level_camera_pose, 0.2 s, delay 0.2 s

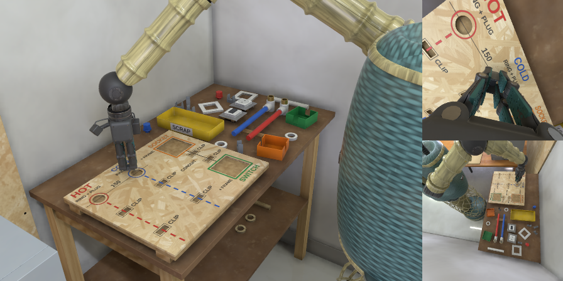R -262 645 1006, 0 100 1, -17 -1 99, 15. Base. Camera 739, -2 50 87, 100 3 0
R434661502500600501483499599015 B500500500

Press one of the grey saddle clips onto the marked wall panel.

R436661487500600501454499589000
